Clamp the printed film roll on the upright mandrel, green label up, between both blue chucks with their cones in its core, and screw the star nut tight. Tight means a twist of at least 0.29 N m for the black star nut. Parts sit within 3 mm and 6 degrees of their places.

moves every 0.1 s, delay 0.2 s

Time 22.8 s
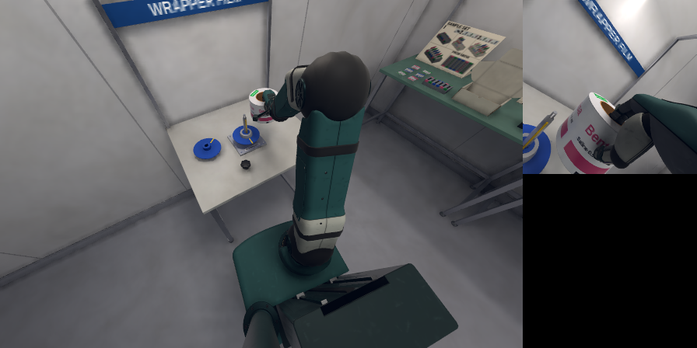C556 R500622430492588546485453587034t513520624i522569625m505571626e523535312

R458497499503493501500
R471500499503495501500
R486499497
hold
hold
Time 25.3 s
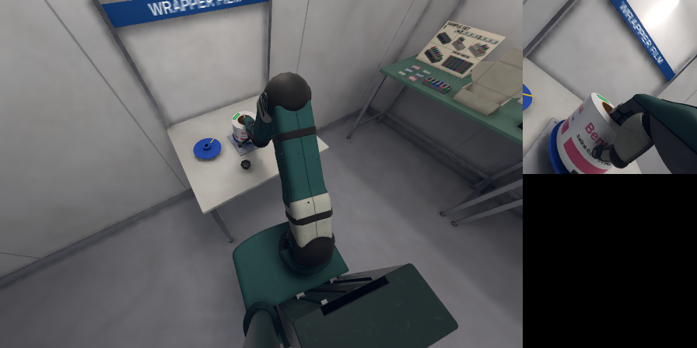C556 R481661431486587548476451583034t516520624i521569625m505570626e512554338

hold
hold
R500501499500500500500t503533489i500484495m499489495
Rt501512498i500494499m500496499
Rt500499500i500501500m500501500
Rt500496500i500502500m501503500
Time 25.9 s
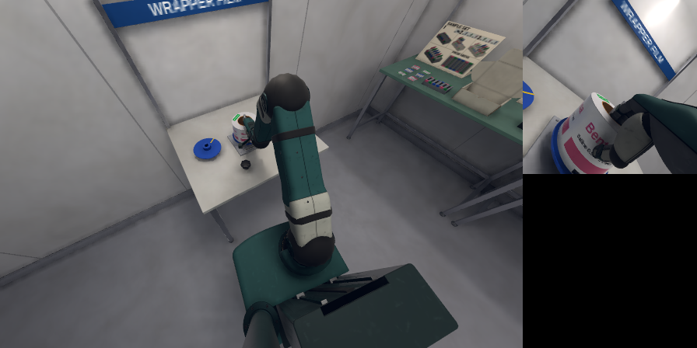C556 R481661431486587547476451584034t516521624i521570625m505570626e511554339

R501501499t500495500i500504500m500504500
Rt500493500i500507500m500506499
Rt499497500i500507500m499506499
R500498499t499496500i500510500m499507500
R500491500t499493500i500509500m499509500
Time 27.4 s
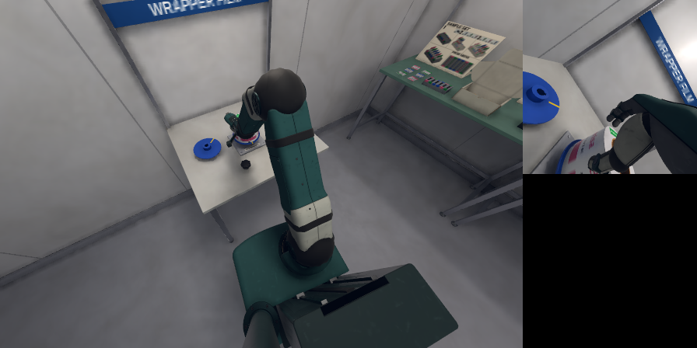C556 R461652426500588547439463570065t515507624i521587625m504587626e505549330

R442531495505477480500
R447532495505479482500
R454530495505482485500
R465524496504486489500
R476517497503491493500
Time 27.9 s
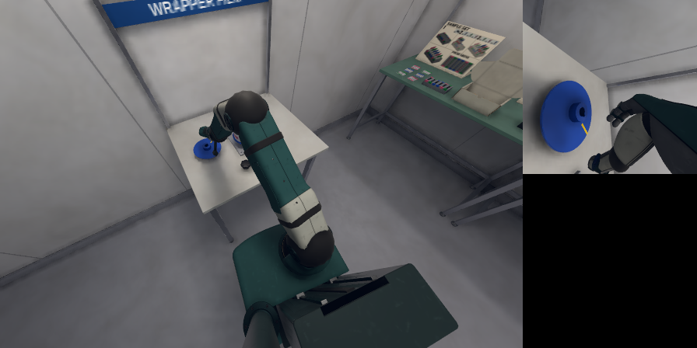C556 R431667425512581557407490535065t515507624i521587625m504587626e489563336

R488508498501496497500
hold
hold
hold
R499509501t500505500i500495500m500495500
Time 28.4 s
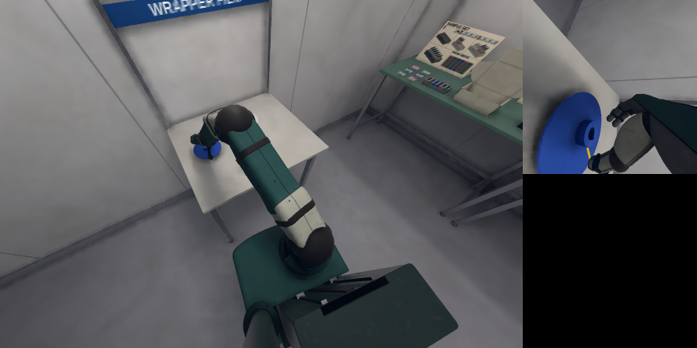C556 R421675424513577562402500520065t515507624i521587625m504587626e483571338

R499517502
R500521502t500505500i500495500m500495500
R500519500t500504500i500495500m500495500
R500511500t500504500i500495500m500495500
Rt500504500i500495500m500494500
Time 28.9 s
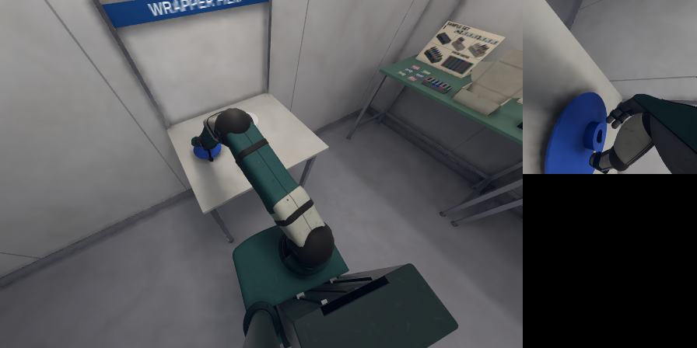C556 R420682424513578562402500520055t515512624i521581625m504582626e481577340

R500500500t500504500i500495500m500494500
Rt500504500i500495500m500494500
Rt500504500i500495500m500499500
Rt500504500i500501500
R501499500496503501500t500503500i500498500m500498499
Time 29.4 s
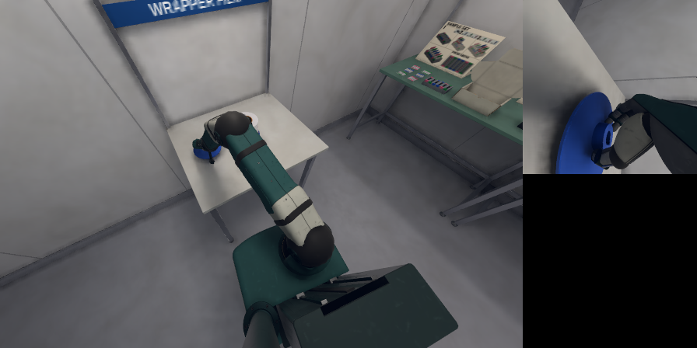C556 R420684424513577562402500520043t515517624i521575625m504575626e481578340

R500499501491506502500t501508499i500495499m500495499
R500498503486512504500t501512498i500490498m500493498
R500497504481517507500
R500497505479522510500t501513497i499490498m500493498
R500497505478526512500
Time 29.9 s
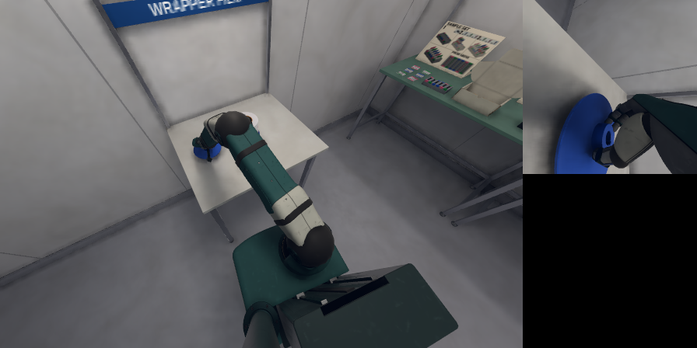C556 R420684425516587547406500533040t515519625i522574625m504574625e481579341

R501498504480529514500i499491499
R502498504482530515500t502514498m501495499
R503498503485530516500
R503499503487531518500
R504499502489531520500
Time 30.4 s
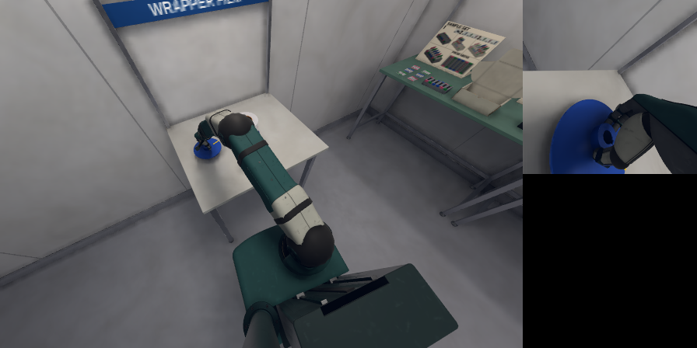C556 R420683425508599508430499572039t514519624i521573626m504572625e482582344

R505500501491530521500
R505500500493529523500
R505500500495527525500
R504501499497524525500
R504502498499519523500
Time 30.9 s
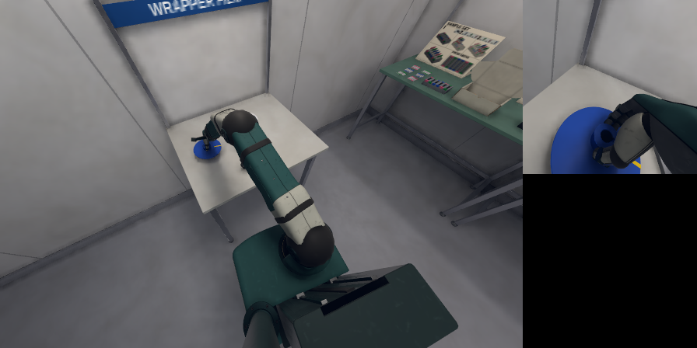C556 R421683426469595494480499598039t515519624i521573626m504573625e485579344

R503501498500513518500
R502501498500508512500
R501501499500504506500
hold
Rt504514498m500495500
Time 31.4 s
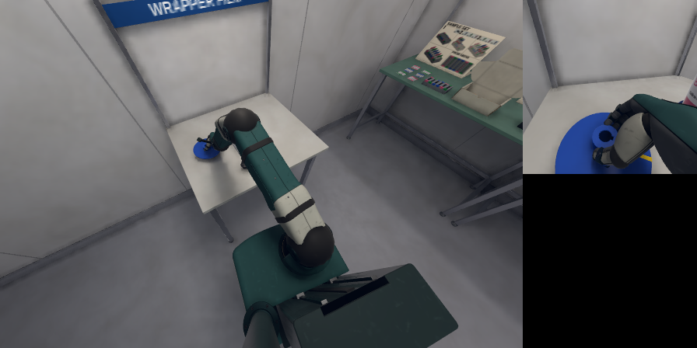C556 R421683426437577507511500599040t514519624i521573626m504573625e486578344

hold
Rt503511498i499493498m500496500
R500500499t500504500i500498500m500499500
R500499499t499499500i500501500m500501500
Rt499497500i500503500m500503500
R499499500t500495500i500505500m500505500
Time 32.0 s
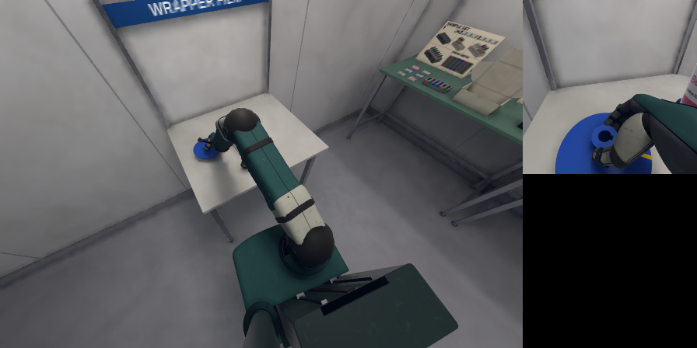C556 R421683426436576508512500599041t515518625i521574626m505573625e486578344

R499499500500498496500t500490500i500511500m500511500
R498500501499494491500t501494500i500508500m500509500
R497499501499489485500
R497498502500484480500i500500499
R495498502503477475500
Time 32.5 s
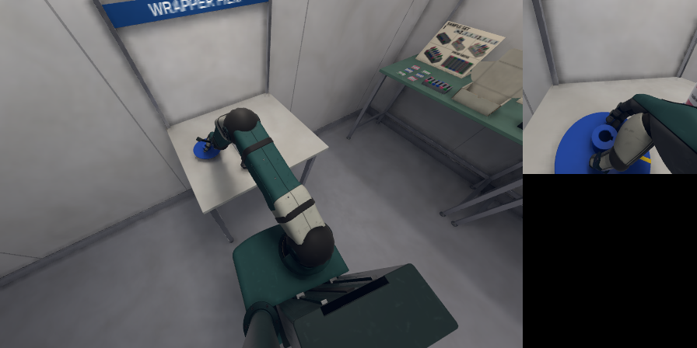C556 R421683426443582504506500600060t515509625i521584626m505583625e486578344

R494498501505471472500
R494498499509465471500
R495499498512461472500m500499500
R496499497515461475500
R497500496517464480500
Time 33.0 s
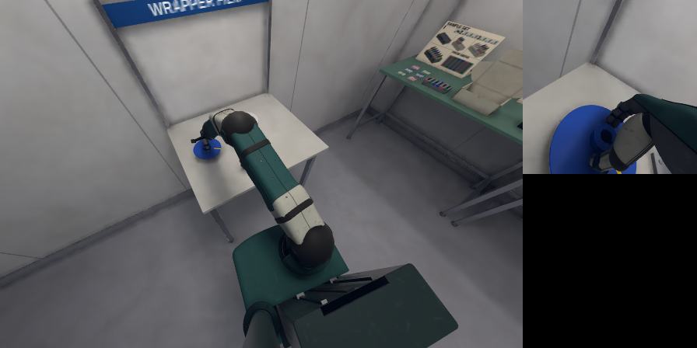C556 R420683426490599496455499589060t515509625i521584625m505584625e484581344

R498500496517470485500
R499501496515476488500
R500501497511483492500
R500501498508490495500
R500500499504495498500
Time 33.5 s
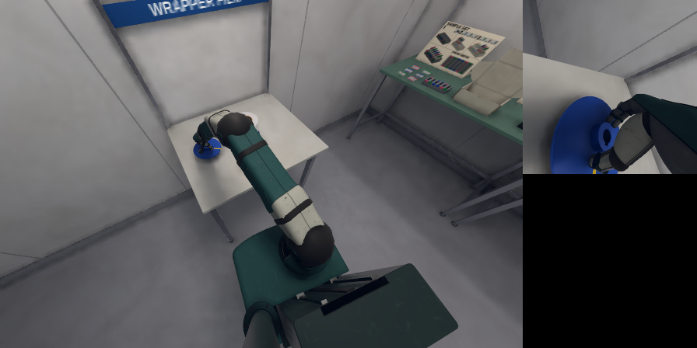C556 R420683425516595528413500550060t515509625i521584625m505584625e482580342

hold
hold
hold
R499501500t500504500i500494500m500495500
R499503500
Rt500504500m500495500
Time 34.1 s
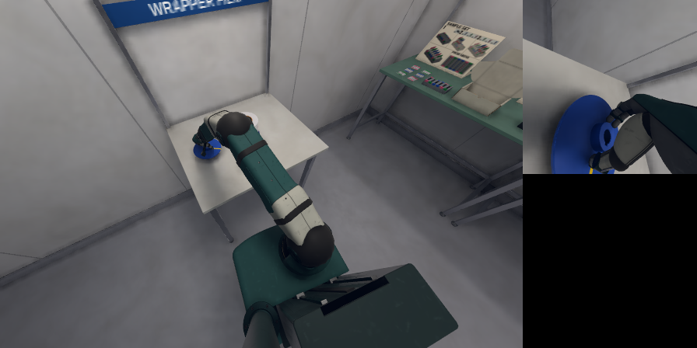C556 R420683425517593534410500544059t515509625i521584625m505583625e481579342

Rt500504500i500495500m500495500
Rt500504500i500495500m500495500
Rt500504500m500495500
Rt500504500i500496500m499495500
Rt500505500i500501500m499495500
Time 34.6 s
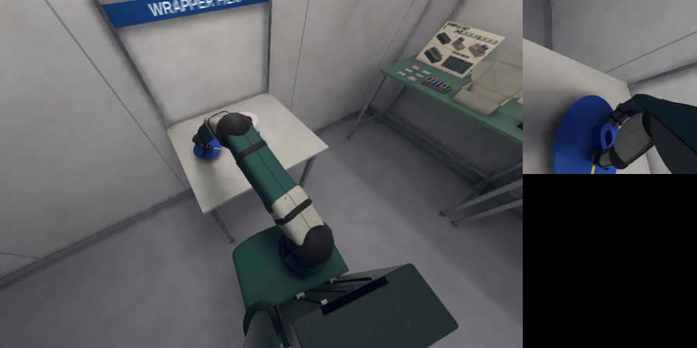C556 R420684425517593533410500544045t515515625i521575625m505575625e481580342

Rt500500499i500501500m500499500
Rt500509498i500495499m500498499
Rt501517497i500488498m501495498
Rt502523495i499484497m500492497
Rm500492497
R500498500t502523495i499484497m500490498
R501490500t501516497i500489498m501493498
R502479501t501517497i500488498
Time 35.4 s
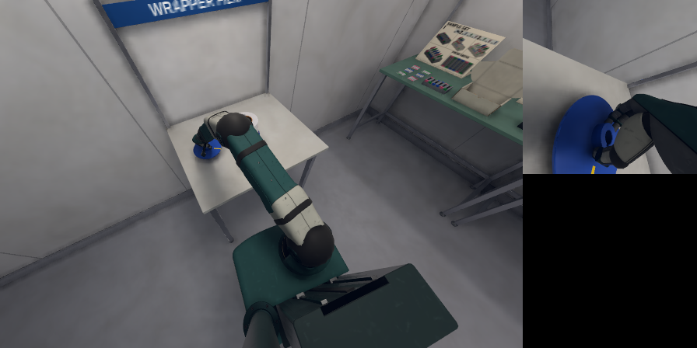C556 R420684425517593533410500544039t515519624i521573625m504573625e481580342

R505462503t500520496i499487497m501492498
R511449504500502500500t500523495i499486497
R522444507500504500500t500524494i499485496m500491497
R531445510500505500500
R535446512500506500500
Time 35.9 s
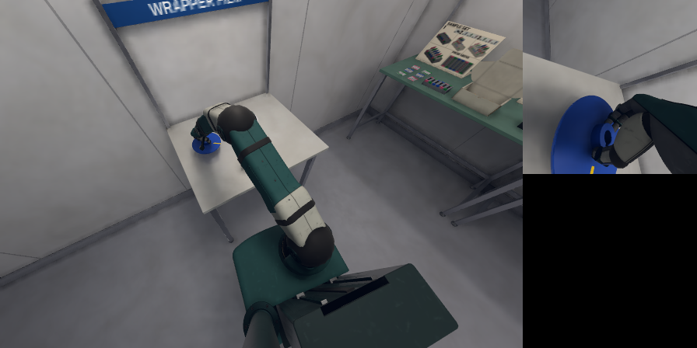C556 R422670425517593533411500545039t516519624i521573625m504572626e485571339

R538447514500506500500
R542451515500507500500
R546457516500508500500
R552465519500509500500
R556474520500509499500
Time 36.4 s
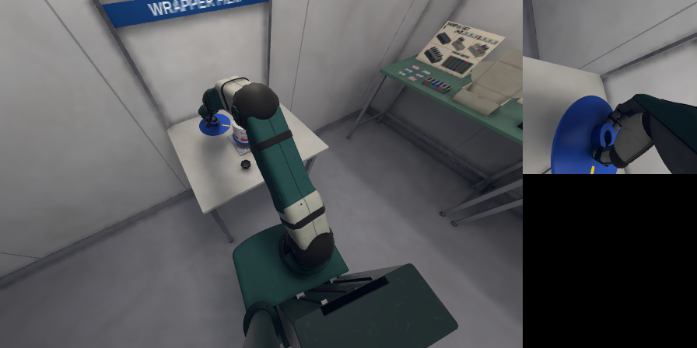C556 R441643432520593531416500555038t516519624i522573625m504572625e497555333

R555484520500509499500
R551491518500509500500
R540496514500507500500
R528498510500505500500
R515499505
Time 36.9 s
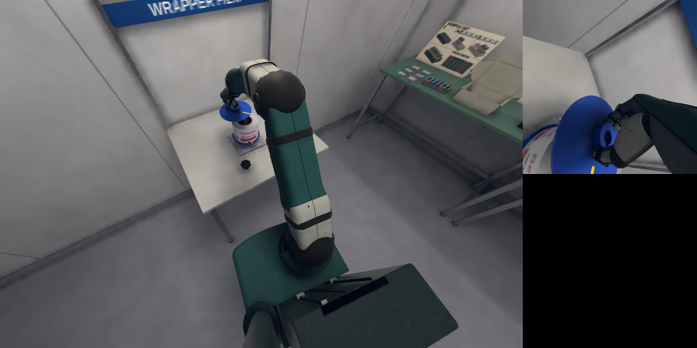C556 R468631441525593527427500568038t516519624i522573625m504572625e508550333

hold
hold
hold
hold
hold
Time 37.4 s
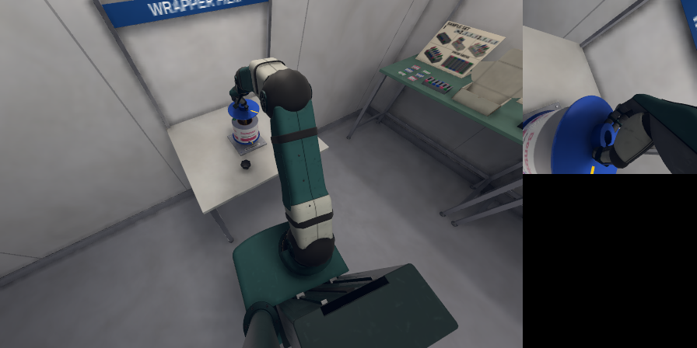C556 R476632444526593526430500571038t516519624i522573625m504572625e511550334

R501497499
hold
hold
hold
R500501501498503502500t499522495i499486497
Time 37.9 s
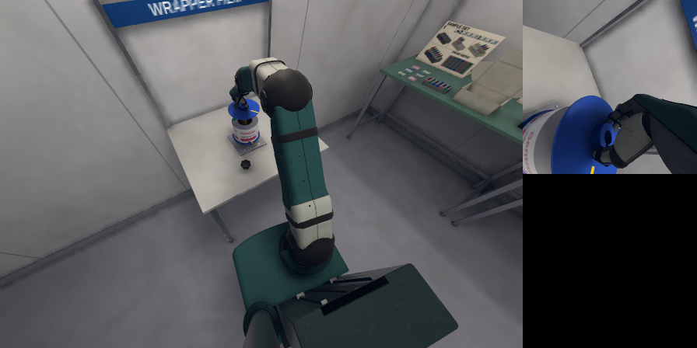C556 R476631444526593526430500571038t516519624i522573625m504572625e511550334

R501505502496506504500t499521495i499487497m501492498
R501511502496506503500t499519496i499488498m501493498
R501514501497504502500t500518496
R500515500i499489498
R500513499t500517497
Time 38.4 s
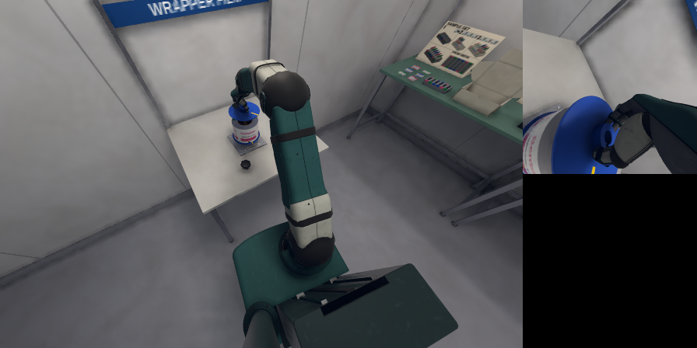C556 R476636445524595520435501576039t515519624i522573625m504573626e510552336

R500510499499502502500m500493498
R500506499498505504500
R501503500495511507500
R502500501493516510500
R502499501493519512500t502516497
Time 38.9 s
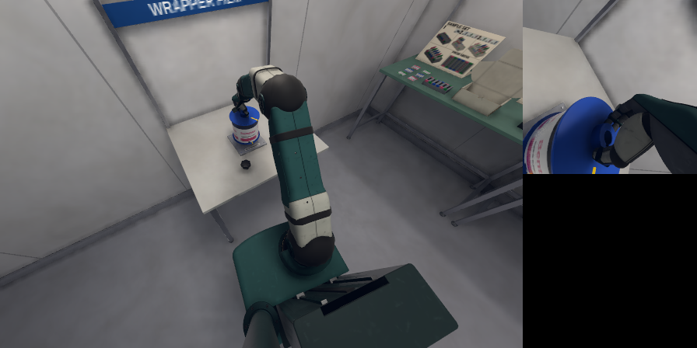C556 R476642445521597515440500580039t514519625i521573626m504573626e510554338

R503499501493520513500
R503499501495519512500
R503500500496517511500t504516497i499490498
R502499500497514509500
R501499499498511507500
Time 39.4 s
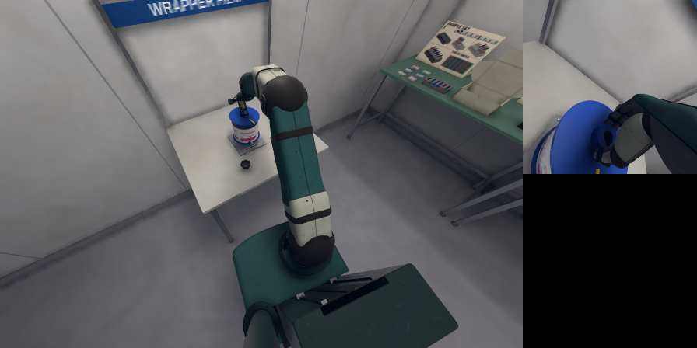C556 R476642445501600500471500596039t514519625i521573626m504573625e511556340

R501500499499508506500
R501501499500506504500
R500500499500503502500
hold
hold
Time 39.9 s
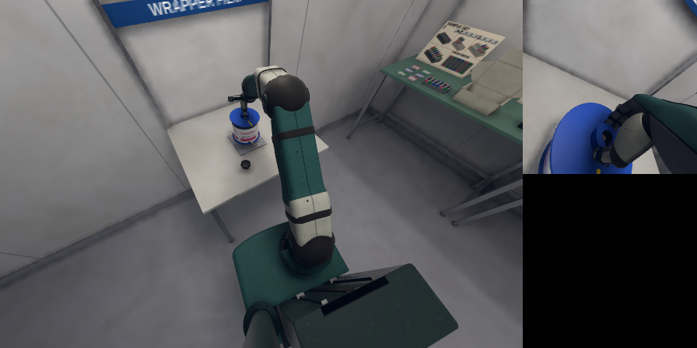C556 R477643445490599498487500599039t514519625i521573626m504573625e512556340

R499501499500498499500
R499504499500497498500
R499507499500496497500
R499508499500496497500
R499509499500497498500
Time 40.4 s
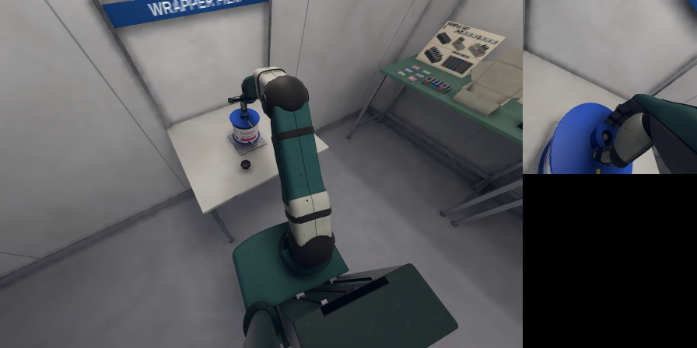C556 R477645445492600498484501599039t515519625i521573626m504573625e511556340

R499508499
R500504499
hold
R500500499500500500500
hold
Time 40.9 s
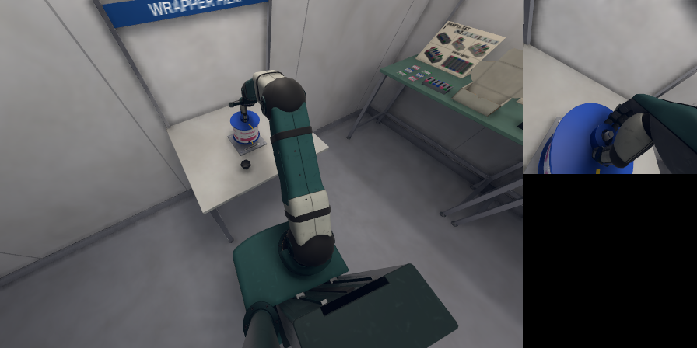C556 R476649445494600498480501598039t516519625i521573626m504572625e511558342

hold
Rt501512498i499492498m500495499
Rt500504500i500497500m500498500
Rt500499500i500501500m500501500
Rt500497500i500503500m500503500
Rt500495500i500505500m500505500
Rt500491500i500509500m500510500
Rt500494500m500508500
Rt500497500i500504500m500504500
hold
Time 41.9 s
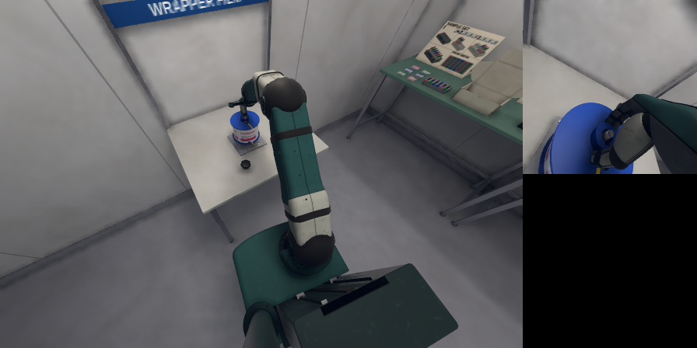C556 R476649445494600498480501598054t516512625i521581626m504580626e511558342

R499500500t500501500
hold
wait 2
R500491500t500491500i500508500m500509500
R500482499
R500474490501497498500
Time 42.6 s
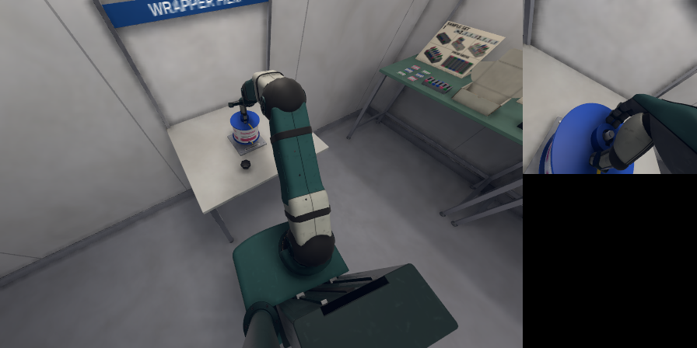C556 R476649445494600498480501598057t515511625i521583626m504582625e511558342

R500473477502493496500
R500482459503489494500
R500495446503485492500
R500506441504483491500
R500515442504483491500
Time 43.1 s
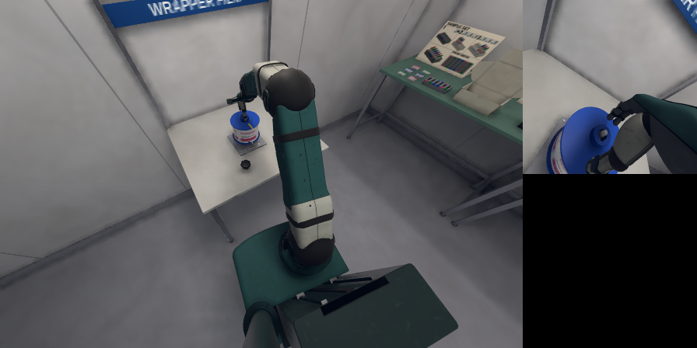C556 R476638435499600501471499596074t515502625i521591626m504591625e512548332

R500528447503485492500
R499540455502487493500
R499549465502489494500
R499553472502491496500
R500551477501493497500
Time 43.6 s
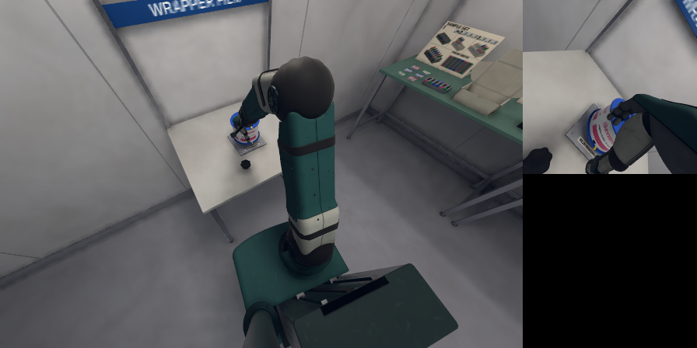C556 R477651405514598511443499582074t515502625i521591626m504591625e513539319

R500546481501494497500
R499535486501496498500
R499523490501497499500
R500511495
R500503498
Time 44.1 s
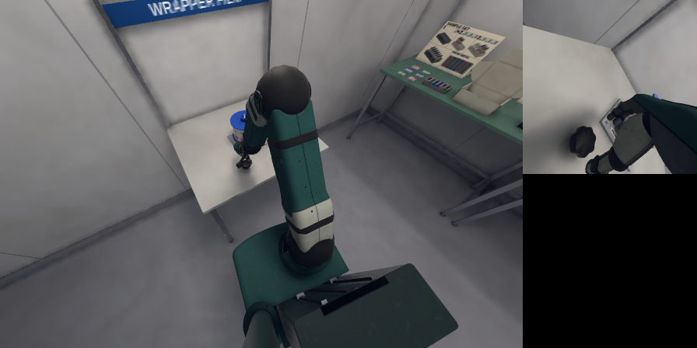C556 R477674395518597516434500575074t515502625i521591626m504591625e508546327

hold
hold
R499509501t500503500i500497500m500495500
R499519501
R499523501m500495500
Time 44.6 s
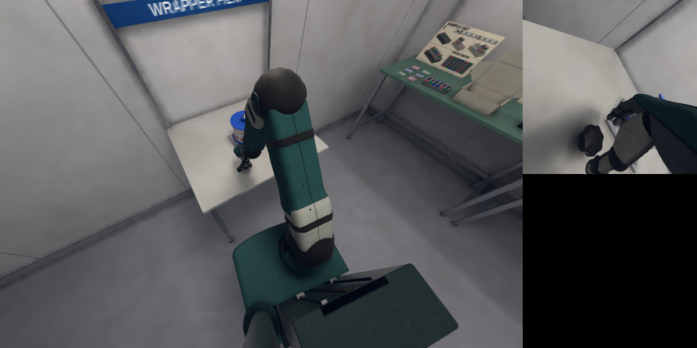C556 R477677394518597517433500574074t515502625i521591626m504591625e507547329

R500521500t500503500i500497500m500495500
R500513499m500495500
R500504500t500503500i500497500m500495500
Rt499503500i500497500m500495500
Rt499503500i500497500m500495500
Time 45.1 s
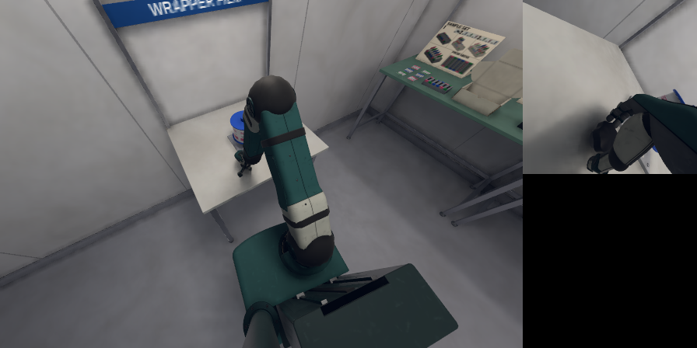C556 R477687394518597516433500574063t516506625i521586626m504583626e504553335

Rt500503500i500497500m500494500
Rt500503500i500496500m500494500
Rt500503500i500496500m500494500
Rt500499500i500496500m500499500
Ri500494500
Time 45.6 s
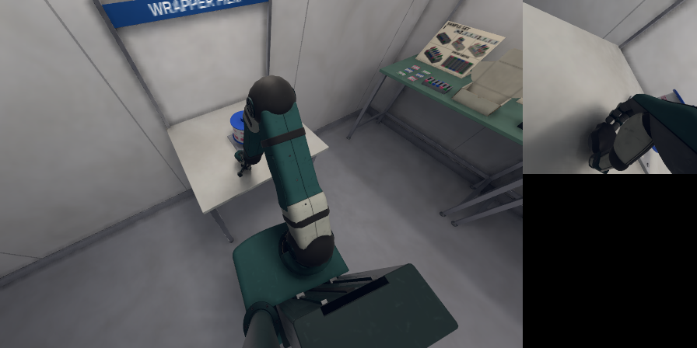C556 R477686394518597516433500574054t515510625i521581626m504576626e504553335

hold
Ri500494499
R500499500i500493500
R500492500t500504499i500496499m500498499
R500481500t501511499i500494499m500496499
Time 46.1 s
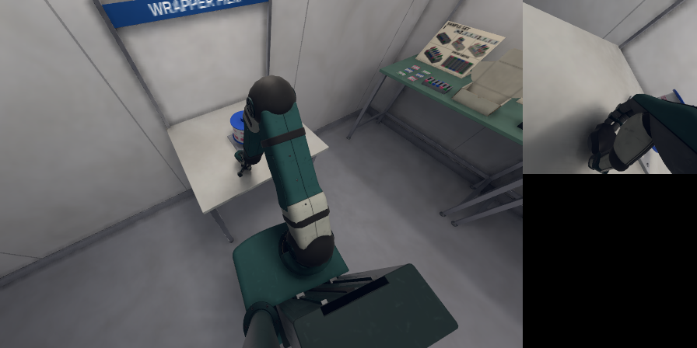C556 R477686394518597516433500574052t515508625i521574626m504575626e504553335

R500467503t501518498i499492498m501494498
R500456507i499491498
R500449513499501500500t500513498i499490498m500492499
R500446519499502500500t500509499i500491499m500493500
R500456519t499499502i501501502m500498502
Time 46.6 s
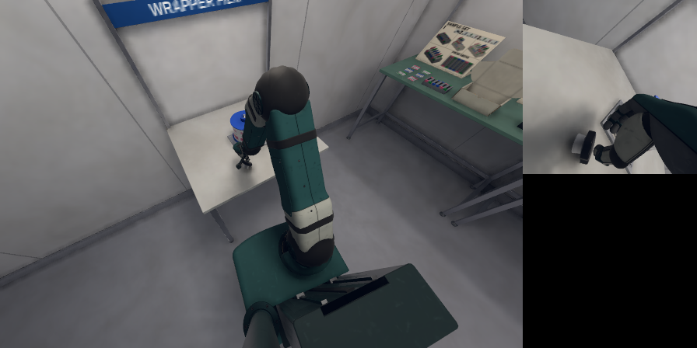C556 R477671396518597516434500575028t516524623i521565624m505569624e507546327

R500478511t499498502i501502502m500498501
R500495503500500500500t499500502i500500502m500497501
Rt500504500m500495500
R500500500t500506500i500495500m500495500
Rt500506500i500494500m500495500
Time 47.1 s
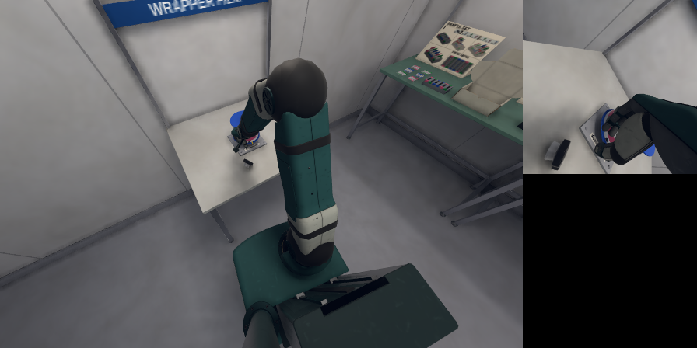C556 R477656402518597516435500576020t515527624i521561626m504563625e512539319

Ri500494500m500495500
Rt500505500i500494500m500495500
Rt500505500i500495500m500495500
Rt500499500i500501500m500503500
R503507500502497498500t500498500i500508500m500506500
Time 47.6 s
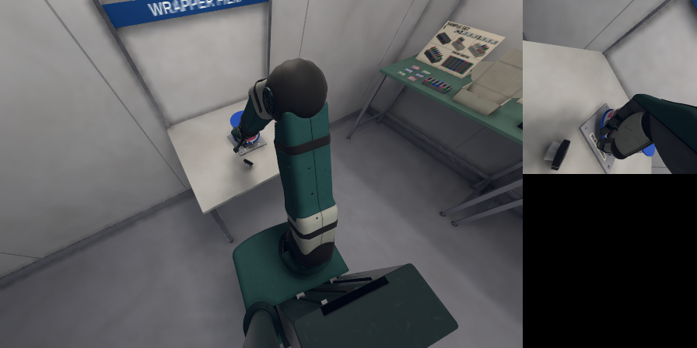C556 R476656402518597516435500576005t515535624i521553626m504555625e512539319

R506516501506493495500i500510500
R511528502510488492500
R514538502514484488500i500503499
R513543501514485489500
R509543499510489491500
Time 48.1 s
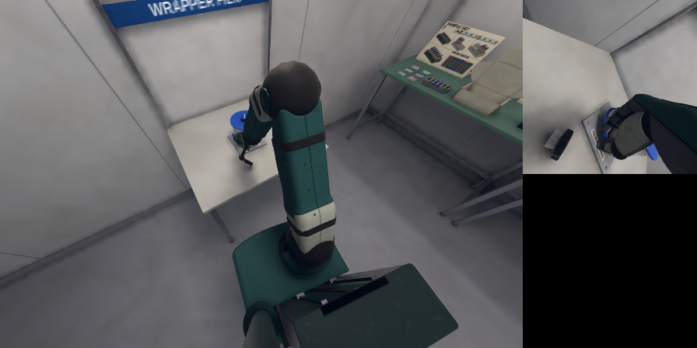C556 R480665403524593529425499566013t515534624i521562626m504560625e511542323

R503535496506493495500
R498525492
R496513490500498500500
R495503490500498500500
R494498490500498500500
